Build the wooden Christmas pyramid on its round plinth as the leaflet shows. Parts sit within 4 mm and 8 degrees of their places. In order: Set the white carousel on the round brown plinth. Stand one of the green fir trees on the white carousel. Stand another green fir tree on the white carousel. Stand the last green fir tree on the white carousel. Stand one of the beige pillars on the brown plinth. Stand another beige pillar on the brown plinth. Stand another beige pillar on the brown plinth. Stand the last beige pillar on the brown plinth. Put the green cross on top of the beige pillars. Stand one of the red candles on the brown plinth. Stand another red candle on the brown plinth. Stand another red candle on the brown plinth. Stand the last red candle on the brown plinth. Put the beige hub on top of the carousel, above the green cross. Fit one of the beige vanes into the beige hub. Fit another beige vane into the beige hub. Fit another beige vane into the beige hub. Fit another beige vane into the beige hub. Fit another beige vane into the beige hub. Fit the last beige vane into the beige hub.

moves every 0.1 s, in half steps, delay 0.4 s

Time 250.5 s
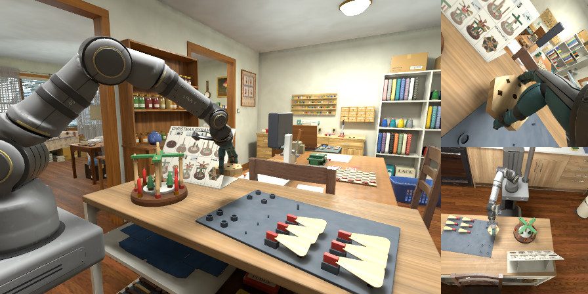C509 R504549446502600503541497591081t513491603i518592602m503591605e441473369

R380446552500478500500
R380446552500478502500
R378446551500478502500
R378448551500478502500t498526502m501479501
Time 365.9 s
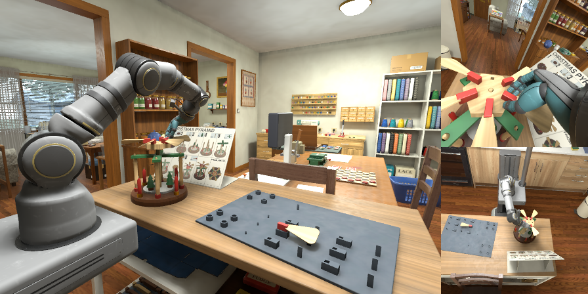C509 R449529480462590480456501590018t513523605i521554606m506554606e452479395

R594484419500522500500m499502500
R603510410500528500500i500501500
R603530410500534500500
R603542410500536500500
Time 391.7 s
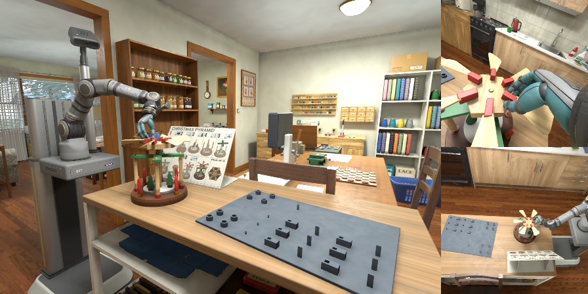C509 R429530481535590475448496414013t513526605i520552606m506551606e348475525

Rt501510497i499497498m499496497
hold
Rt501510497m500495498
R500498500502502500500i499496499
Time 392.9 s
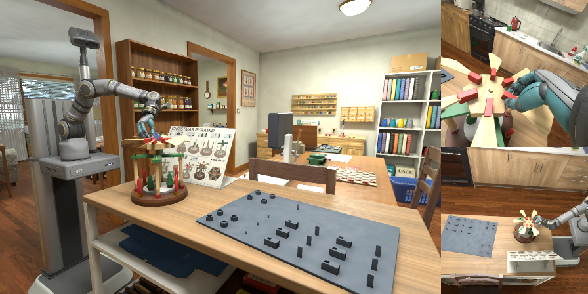C509 R429530481535590475447497415008t513529604i520550606m506549605e348475525

hold
hold
hold
hold
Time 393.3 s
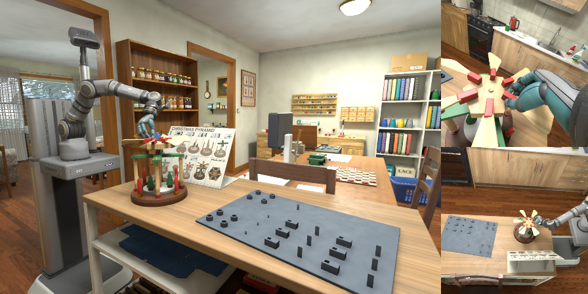C509 R429530481534590474446497416008t513529604i520550606m506549605e349475525

R498498498500498500500
R498498498500496500500
R498498498500494500500
R498500498
R498500498500496500500
R498500498
hold
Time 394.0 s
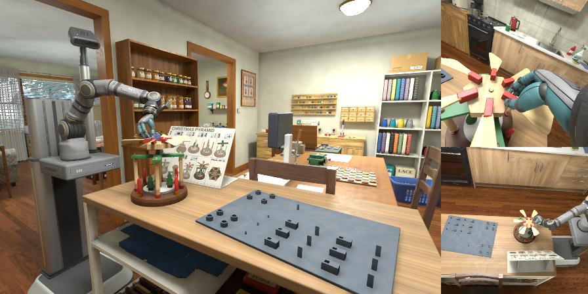C509 R429530481535590475447497415008t513529604i520550606m506549605e348475525

hold
hold
hold
hold
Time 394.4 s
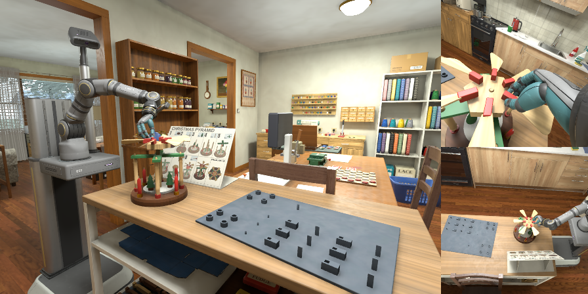C509 R429530481535590476449497414008t513529604i520550606m506549605e347475525

hold
Rt500504499i500498499m500498499
Rt500499500i500499500m500499500
Ri500501500m500501500
Rt500499500i500502500m500502500
Rt500499500i500503500m500503500
Rt500498500i500503500m500503500
Rt500497500i500503500m500503500
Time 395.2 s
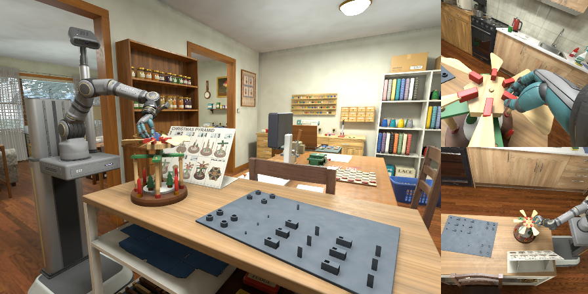C509 R429530481535590476449497414010t513527605i520550606m506549606e347475525

Rt500498500m500503500
hold
hold
hold
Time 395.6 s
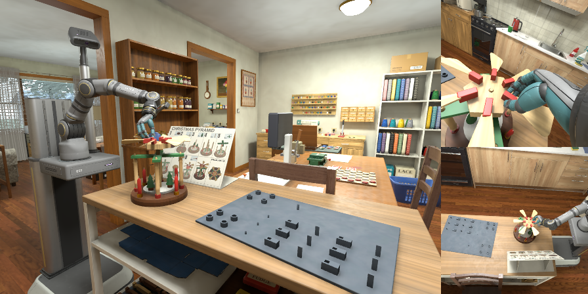C509 R429530481535590476449497414015t513525605i520553606m506553606e347475525

hold
R498486498
R498472498
R494452501
R489440504t500498500i500502500m500502500
R471424513t500493500i500507500m500507500
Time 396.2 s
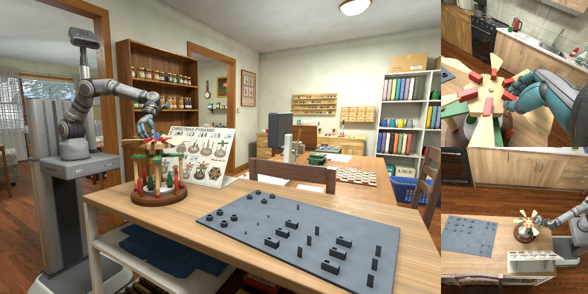C509 R429529481535590476449497414018t513524605i520554606m506555606e347474525

R453414521t500487500i500513500m500513500
R435408530t500483500i500516500m499516500
R428408535t500481500i500518500m499518500
R428416533500500500500t500481500i500518500m500518500
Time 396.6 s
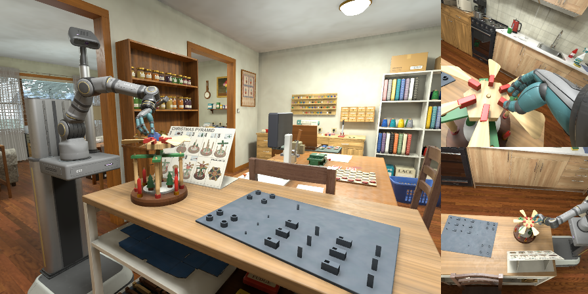C509 R427518482535590476449497414025t513521605i520558606m506559606e345472526

R435428530t500482498i500517498m500518499
R449446522i500511498
R464464515
R482480509m500502500
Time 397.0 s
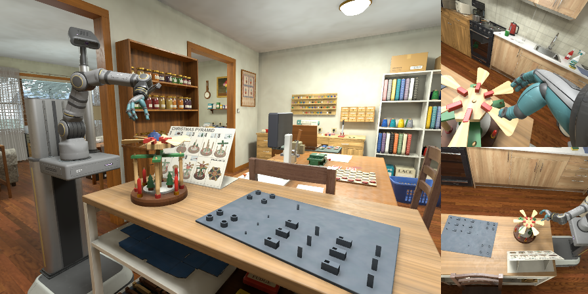C509 R416505487536590476449497414064t513501605i520578606m505577606e333465531

hold
R498498500
hold
hold
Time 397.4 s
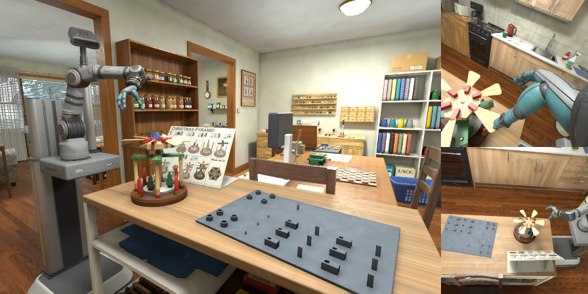C509 R409497491536590476449497414081t513490603i520589604m505589605e326462535

hold
hold
hold
hold
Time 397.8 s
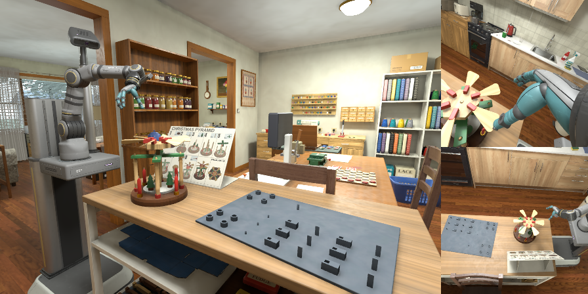C509 R409497491536590476449497414081t513490603i520589604m505589605e326462535

hold
hold
hold
hold
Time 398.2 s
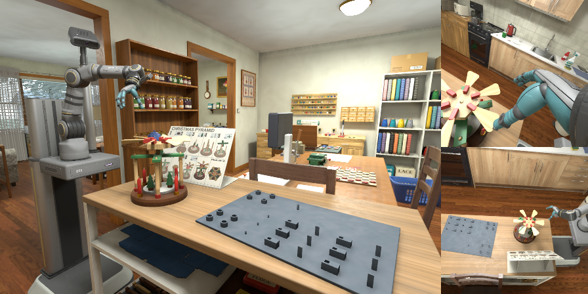C509 R409497491536590476449497414081t513490603i520589604m505589605e326462535

hold
hold
hold
hold
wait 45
done
